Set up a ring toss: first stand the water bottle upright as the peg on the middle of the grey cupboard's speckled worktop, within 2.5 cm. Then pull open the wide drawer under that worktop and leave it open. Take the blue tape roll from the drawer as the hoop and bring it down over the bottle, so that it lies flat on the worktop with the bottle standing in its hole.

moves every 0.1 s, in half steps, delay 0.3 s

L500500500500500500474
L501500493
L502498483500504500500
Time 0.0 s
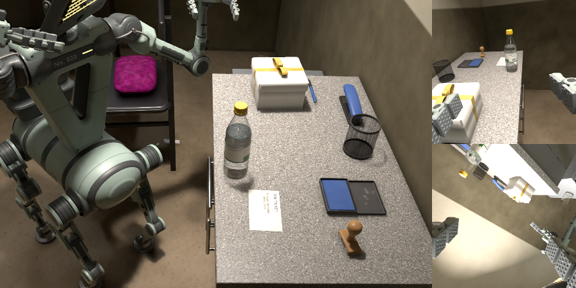C541 R416630481589535530459532585116e332682431 L504657576520518404403488478116e488731631

L503496469500508503500
L506492450500510503500
L509490428500512503500
L509486410499516504500
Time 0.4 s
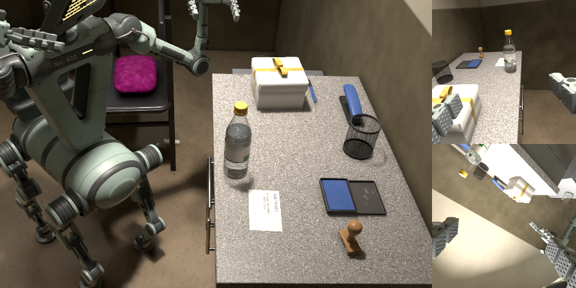C541 R416630481589535530459532585116e332682431 L504657574518519403403488480113e488730631

L510484400499520507500
L511484396499522507500
L512484394499520504500
L512484394499520504470
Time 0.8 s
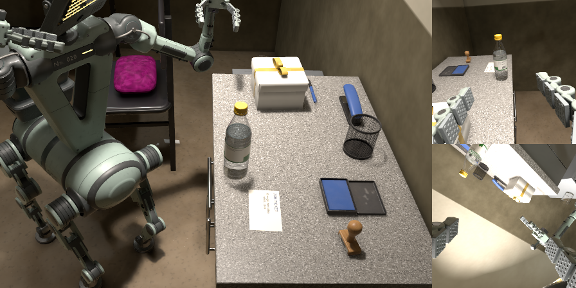C541 R416630481589535529459532585116e332682431 L506654556506520402402484491090e491726632

L512484397500516506500e541436483
L513486403506510505500e544436474
L512488413511504502500e545434460
L513490421518498500500e544440446
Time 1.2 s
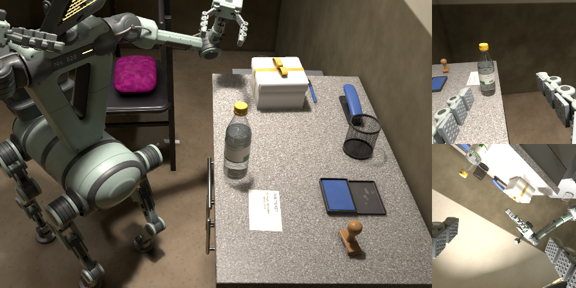C541 R416630481589535529459532585116e332682431 L508651532489521403402479507090e499713633

L510492427524490500500e543440429
L509492431528486498500
L509492434531484495500
L510492437534482495500
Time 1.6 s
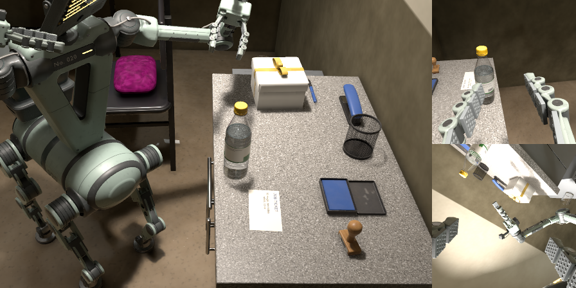C541 R416630481589535529459532585116e332682431 L511649513486533407403477506060e509698623

L508494438532482496500
L510494437532482496500
L510494437534482495500
L508492438534482495500
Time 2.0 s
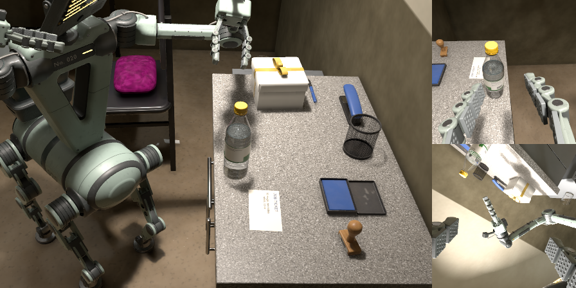C541 R416630481589535529459532585116e332682431 L512648501496553415402480492060e516684603

L508492438532482496500
L507494440531484495500e473420421
L506494447528486495500e469418441
L505494457522486496500e468428454
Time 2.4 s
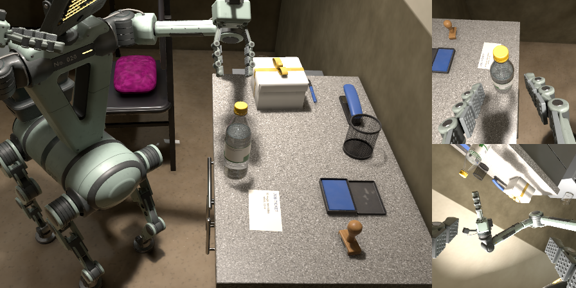C541 R416630481589535529459532585116e332682431 L515647485509575434404488473060e516668582

L503494469517490496500e473452464
L503496479510494498500e481472473
L501498490504496498500
L500498497
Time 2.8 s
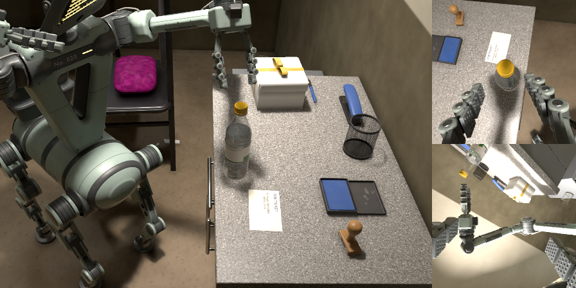C541 R416630481589535530459532585116e332682431 L516646474518586452408498462060e509651568

hold
hold
L500502500
L501508496
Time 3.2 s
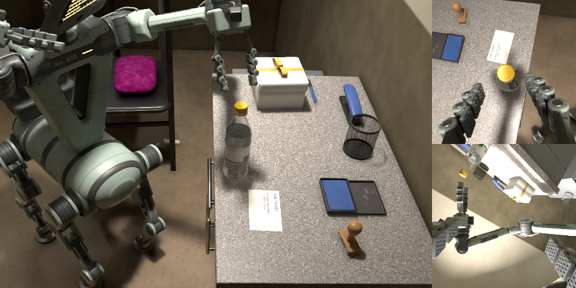C541 R416630481589535530459532585116e332682431 L516645472520587456409500459060e506647564

L504516493
L505528485
L506538481
L506542478
L506540478500502500464
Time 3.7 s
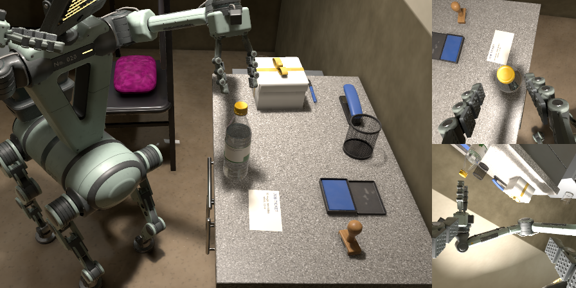C541 R416630481589535530459532585116e332682431 L517647471520587456409500459060e507648564

L504530483
L504520490500500500500
hold
L500502500
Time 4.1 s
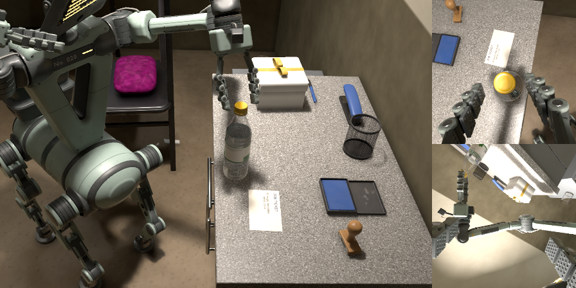C541 R416630481589535530459532585116e332682431 L518656467519587455408500460060e508653563

hold
hold
hold
hold
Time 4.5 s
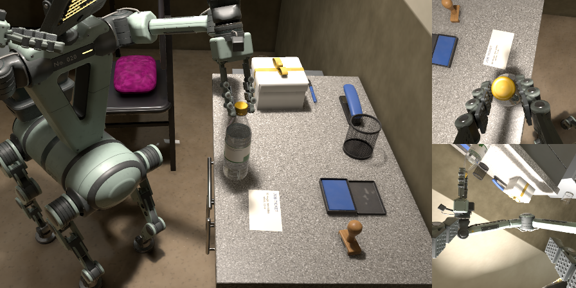C541 R416630481589535530459532585116e332682431 L518659466519587455408500460030e508654562

L504496501500500500490
L510490504
L519480509500498500500
L526472512500494500500
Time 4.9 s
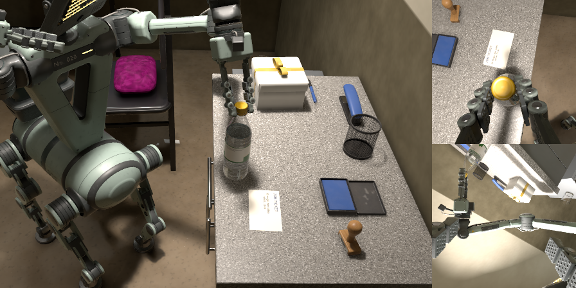C541 R416630481589535530459532585116e332682431 L518659466519587455408500460030e508654562

L541470520498490499500
L556476524498484499500
L570486532498478499500
L576492534500474500500
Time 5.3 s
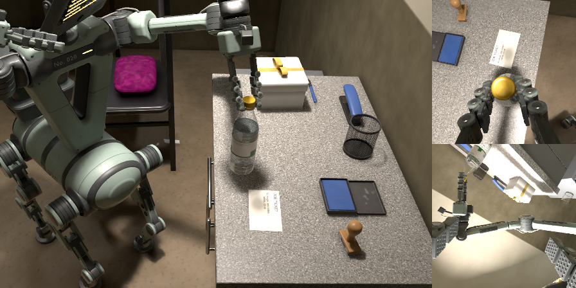C541 R416630481589535530459532585116e332682431 L524655468520588457410500457029e507652562

L579496534500470500500
L579498534500470497500
L579498534500472497500
L577498533498472499500
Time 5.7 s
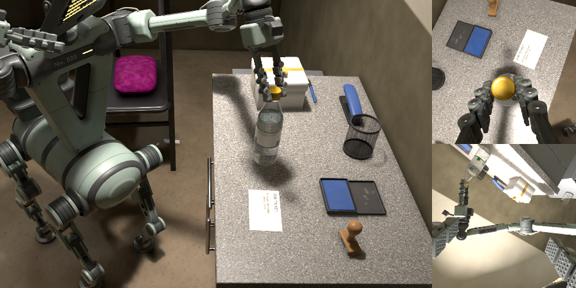C541 R416630481589535530459532585116e332682431 L540653474527588461418499442029e508650565

L567504529498476499500
L557510526501482498500
L544514520501490498500
L529516512498496499500
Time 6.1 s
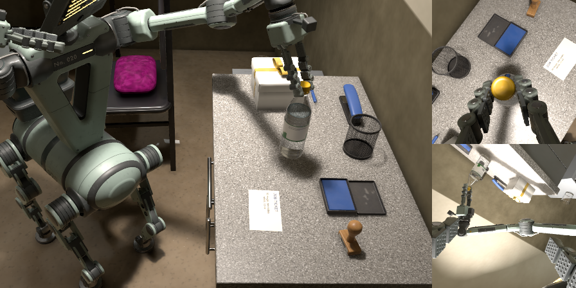C541 R416630481589535530459532585116e332682431 L557653481536588467433499426029e507648565

L516514506498498499500
L507514504500500500535
L500508500
L499502502500500500500
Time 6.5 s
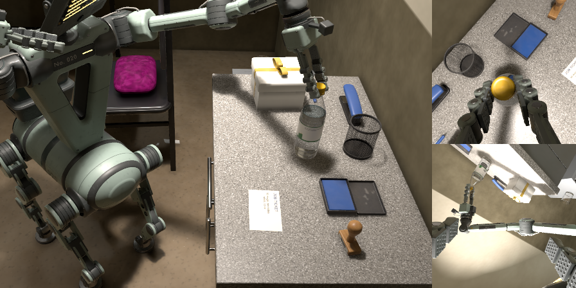C541 R416630481589535530459532585116e332682431 L566657485538587470438500421029e508649566

L500502500
hold
L498502499
hold
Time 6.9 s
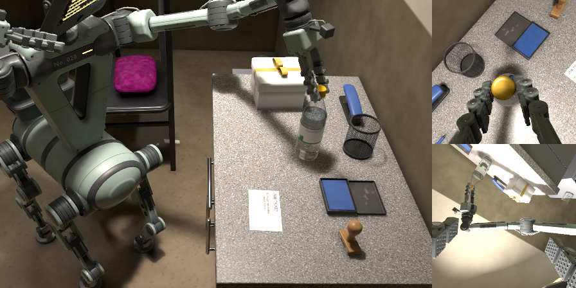C541 R416630481589535530459532585116e332682431 L567659485538587470438500421035e508650567

hold
hold
R506508500498498499464 L497494503
R513518498495498496500 L493486505
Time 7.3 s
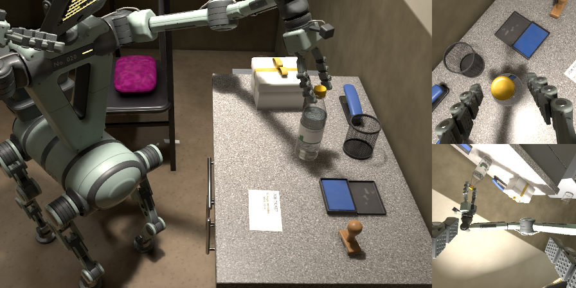C541 R416630481589535530459532585116e332682431 L567659485538587470438500421065e508650567

R522534496492496493500 L488474508
R531550495488492492500 L482466511
R542566494484490488500 L470466516498502499500
R551578494481490486500 L457472519498504499540
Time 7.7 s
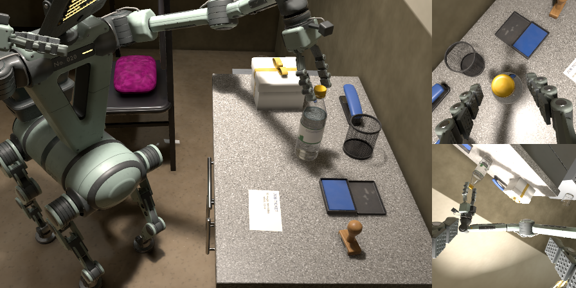C541 R418633480589534530459535584116e332684431 L566657486538587470438500421065e508650567

R556586493479488484500 L443486520497508497540
R558590492479488484500 L430502516495512496540
R558590492478488486500e522596535 L419522517494514498540
R558588492478488486500 L412534516493516496540
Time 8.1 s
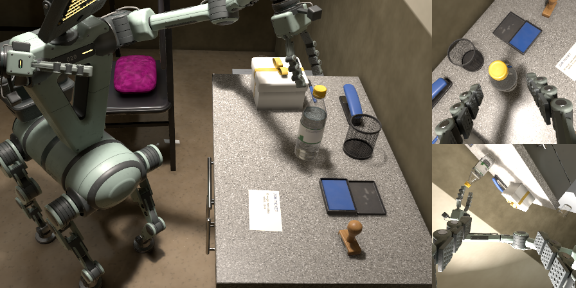C541 R428649479590529533456550575083e334700433 L558650490539586468436500423065e509648571

R556588493479488484500 L409540516493516496540
R556590493478488486464 L406542517493516496530
R558590492478488486500 L405544515493518496500
R558590492479488484500 L406544514493518496500
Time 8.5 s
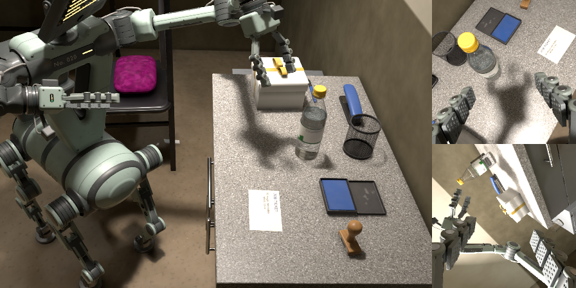C541 R441669477589524538457567561080e339722441 L540655494539583459428499430093e514655584

R558590492479488484500 L406542514493518496500
R558588492476488485500 L405542515493518496500
R558590492476488485500 L406542517493518496500
R558590492478488486500 L408542515493518496500
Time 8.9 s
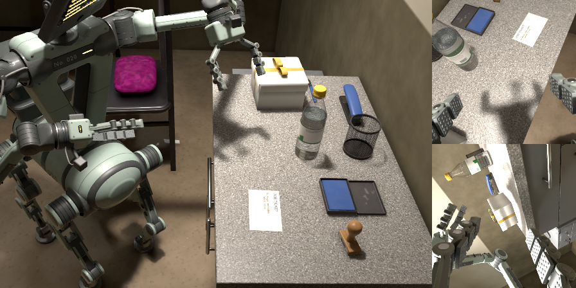C541 R454689475588519543460580545062e341737452 L519664497537578449420498440116e516663595

R558590492478488486500e534532534 L409540514494518495500
R558588492476488485500 L412540513495518496500
R558588492478488483500 L424534511494514498500
R556584493479488484500 L440526509496512499500
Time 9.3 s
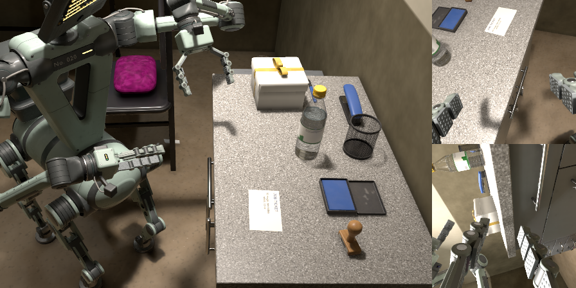C541 R467709473586517549467591526044e345746461 L498673501533572440413499451116e516668602

R555576500481490489500 L458518506497508500500
R554564505484492491500 L473512503498506499500
R546546508488496492500 L487506502
R539530510491498495500
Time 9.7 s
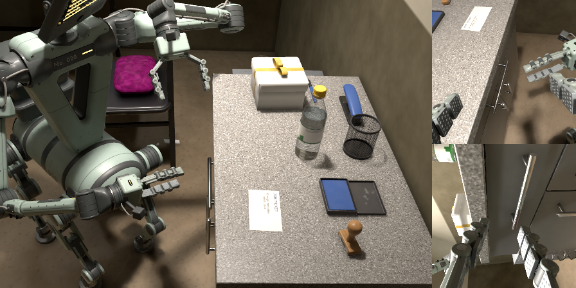C541 R479728472582515555477597508044e355751467 L483679504529569434409500460116e516671604

R526516509
R515506507
R507502504
hold
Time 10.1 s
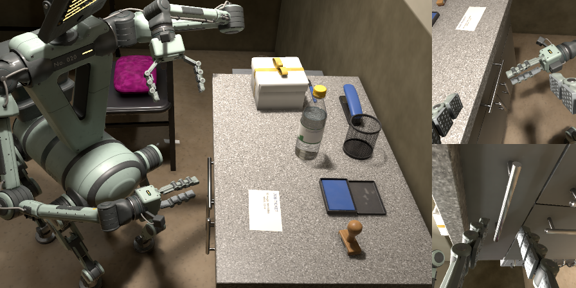C541 R489737474581515557482598500044e363753470 L480680504529568433408500461116e516671603

hold
hold
R505500504
R512502510
R521502518
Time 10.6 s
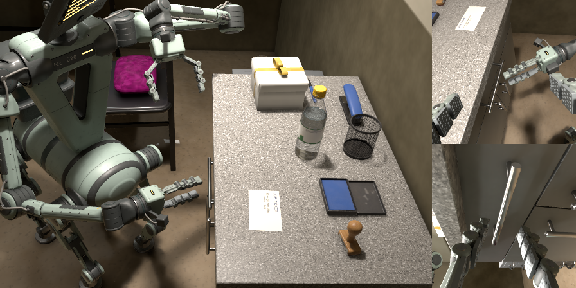C541 R491738475581515556482598499044e365753470 L481680504528568433408500461116e516671603

R530504523e527504515
R534506524
R533506526500500500460
R524504518500500500460
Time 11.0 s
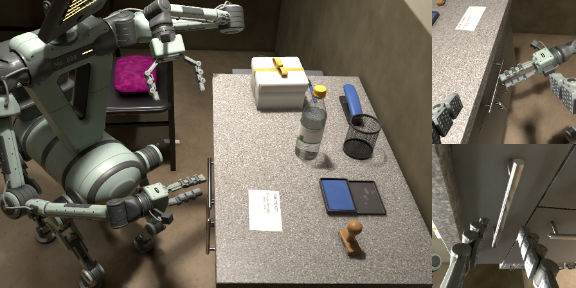C541 R494738478581515556482598499044e367753471 L481680504528569433408500461116e516671603

R515502510500500500460
R506500505
hold
R500500500500500500465
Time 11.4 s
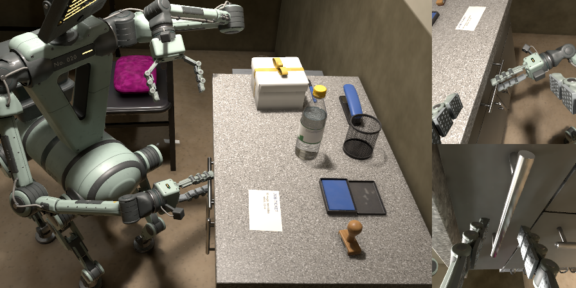C541 R501740482581515556482598499044e373753474 L481680504528569433408500461116e516671603

hold
hold
hold
hold
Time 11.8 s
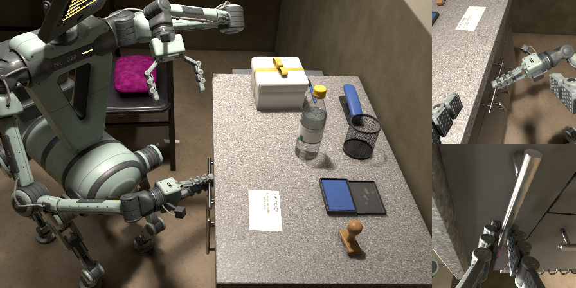C541 R501739483581515556482598500011e374753474 L480680505528568433408500461116e516671603

hold
R496506499
R493506499
R480506499
R463506497
R440506496
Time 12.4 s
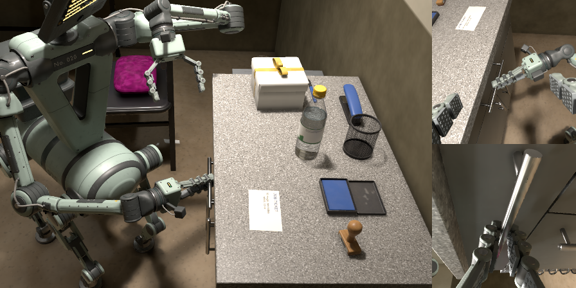C541 R501739483581515556482598500011e374753474 L481681505528569433408500461116e516671603

R416506496 L497498500500500500500
R403506496
R406506495 L501500498
R406506495
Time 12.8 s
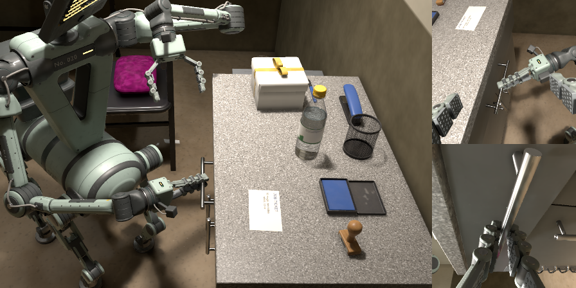C541 R494739483582515555483598500011e368754474 L481681505528569433408500461116e516671603

R403506496500498503500 L498500499
R400506496
R400506496500500503500
R403504496499500504500
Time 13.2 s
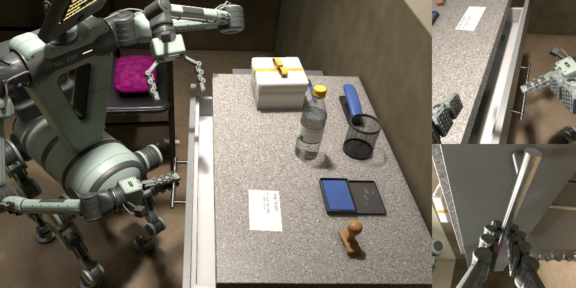C541 R473739482582515555483598500011e349756475 L481680504528569433408500461116e516672604

R403504496
R405504497
R406502495
R416502496
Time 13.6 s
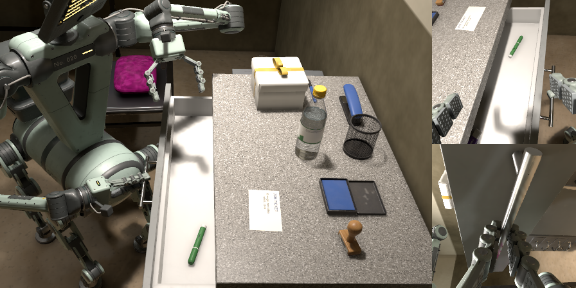C541 R452739482582515555482598500011e328753479 L481680504528569433408500461116e516672603

R430502498
R449502498500498503533
R466502500
R482502500
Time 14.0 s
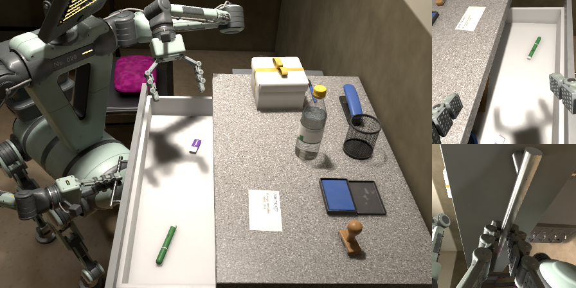C541 R433739482582515555482598500011e310747485 L481680504528569433408500461116e516672603

hold
hold
hold
hold
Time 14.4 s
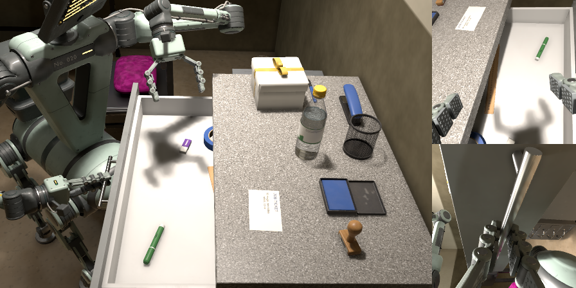C541 R426739481582516555481598500014e303744489 L481680504528569433408500461116e516671603

hold
hold
L500502500
L497508497500498503500
L494518495502494507500e499492492
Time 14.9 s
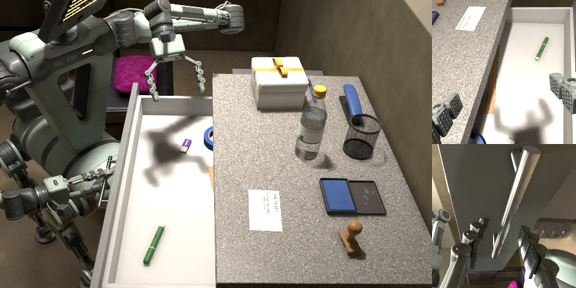C541 R426739481581516556481598499044e303743489 L481680504528569433408500461116e516671603

L489530491505488510500e501486480
L485542490508484512500e501480472
L484554488509480513500e500476466
L482562490511476515500e500474460
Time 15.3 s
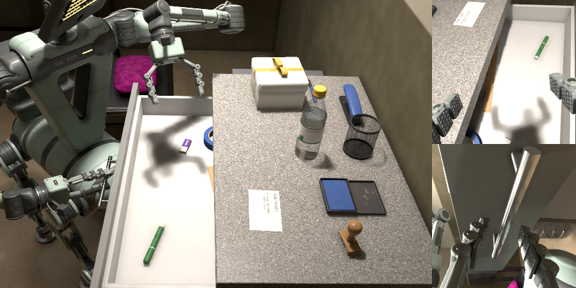C541 R426739481581516556481598499044e303743489 L480683504528570435409497458116e516671602

L483570496512470513500e498470453
L489574501512466510500e495466454
L495576509512462508500e492462454
L503576515510458504500e489458451
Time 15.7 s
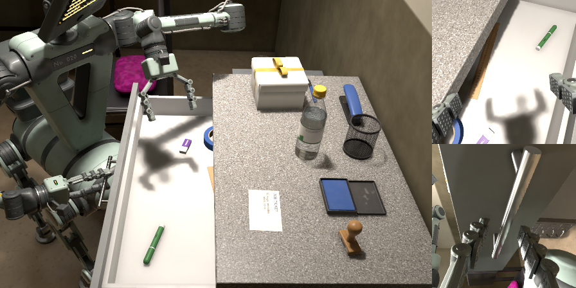C541 R426739481581516556481598499044e303743489 L476696501531578446418492443116e516666595

L512572523508456499500e487458454
L519566530507456495500e484456457
L529556533504458493500e479454463
L534546534502460489500e480460465
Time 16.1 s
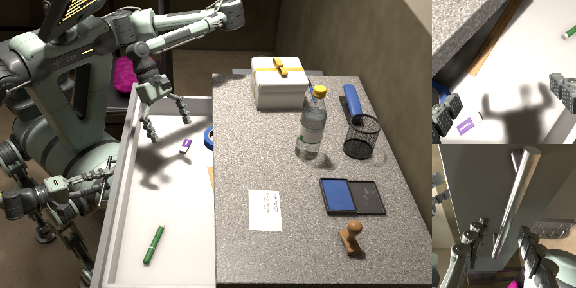C541 R426739481581516556481598499044e303743489 L476713504542583463440495420116e514658584

L535538536499464486500e481464467
L535528533499470486500e481466473
L532518530498474487500e483472480
L526510525498480490500e486480485
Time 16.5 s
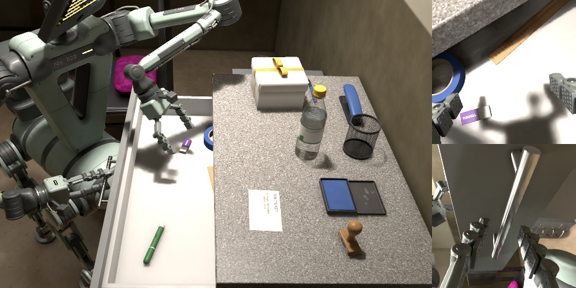C541 R426739481581516556481598499044e303743489 L482725511557580481468500405116e510649575

L518506516498488493500e489484491
L509502508498494496500e494492495
L502500501e498500496
hold
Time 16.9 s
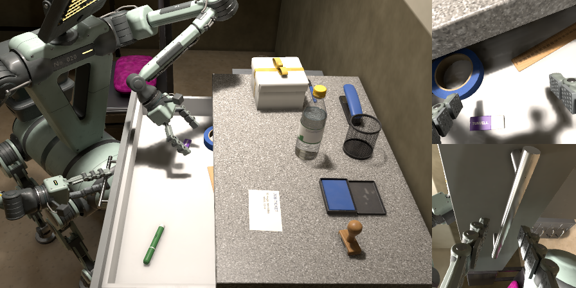C541 R426739481581516556481598499044e303743489 L489729517566574490485500401116e506643571

hold
hold
R495498496 L505504507501496498500
R488496492 L511508518501490496500
R478494486 L518514531501484490500
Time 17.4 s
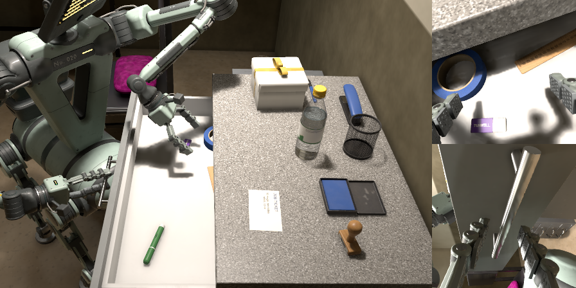C541 R426739481581516556481598499044e303743489 L490729518567573491487499401116e506642570

R469492481 L526518544500478487500
R459486480 L531522553502474486500
R451476484 L534526556500472484500e503522487
R445466490 L533530547502476483500
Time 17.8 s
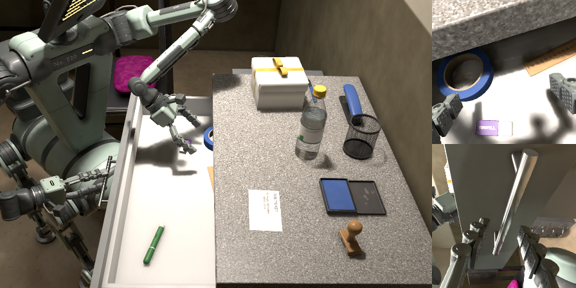C541 R423738480582516556481598499044e302742489 L492731521571571496494500400116e506643569

R446460495 L533530539503480481500
R452462498 L533532529502486483500
R457466500 L531532519502494486500
R467474501 L531524513504498490500
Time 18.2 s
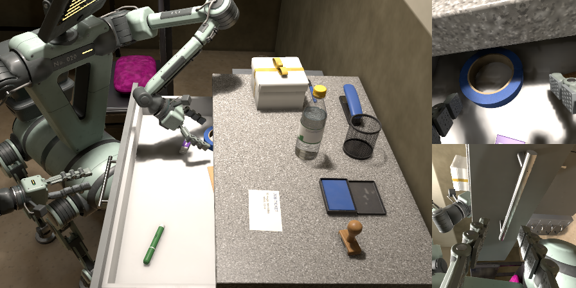C541 R413733476582517555480598499044e295738492 L500737533578562511514500401116e508648566

R482484500 L531516511502498494500
R492492501 L528510508
L523506507500500500488e509506523
L517502504e509506523
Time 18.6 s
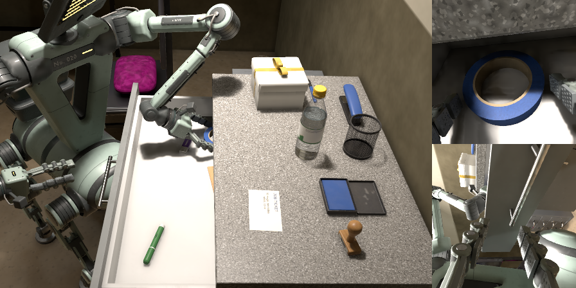C541 R403726476582517555480598499044e291734497 L507743538583553517520500402116e509655563

L511502502
L506500500
hold
hold
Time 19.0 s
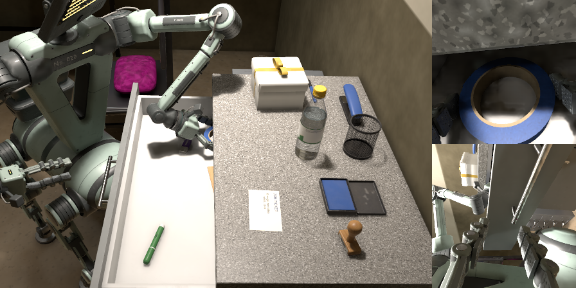C541 R402725476582516556481598499044e290734497 L512745539584552518521500402116e510656568

hold
L500500500500500500492
hold
hold
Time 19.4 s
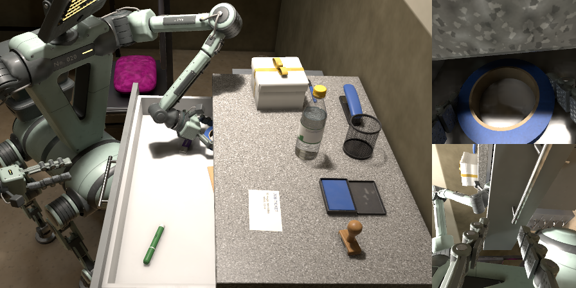C541 R402725476581516556481598500044e290734497 L513745539584552518521500402109e511656568

L496496499
L491490498
L485484493500502500500
L478478486500504500500
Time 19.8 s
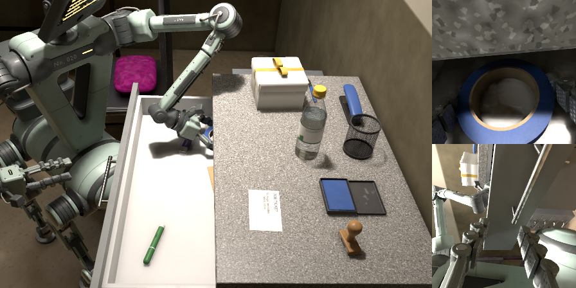C541 R402725476581516556481598499044e290734497 L513745539584552518521500402109e511656568

L466474476501510498500
L458470463501516498500
L451472452500520500500e477482456
L448474444500524500500e474480451
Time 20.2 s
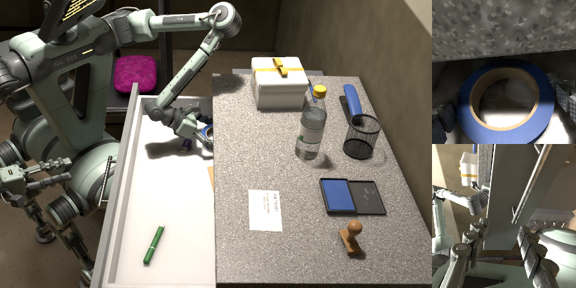C541 R402725476581516556481598499044e290734497 L510742538584552517520500402108e510654567

L445474439500526500500e471482451
L446472437500528500500e471482457
L453464438500526500500e472476468
L460452442499520502500e473464482
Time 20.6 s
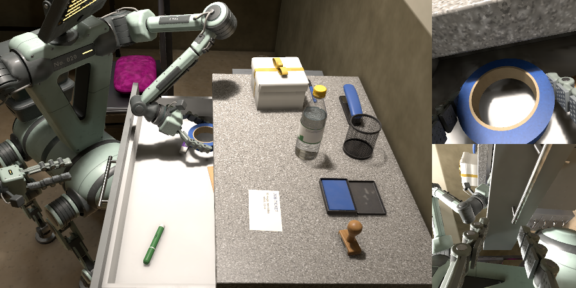C541 R402725476581516556481598499044e290734497 L500736529586551506507500400108e505651557

L472440447499514502500e474452496
L482426450498510499500e465428507
L494416455e468422522
R500500500 L507410458500502500500e467422538
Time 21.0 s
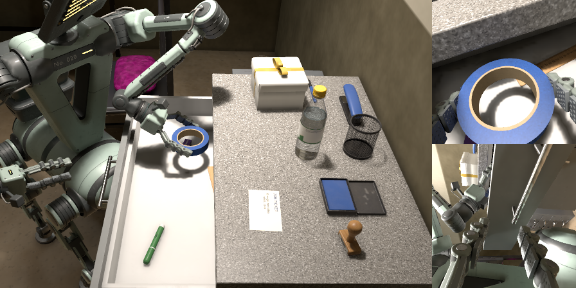C541 R402725476581516556481598499044e290734497 L488727514585552488486500401108e499645550

L523410464e471424552
L536414470e487446558
L552418476e503470564
L567424481498498499500e512482566
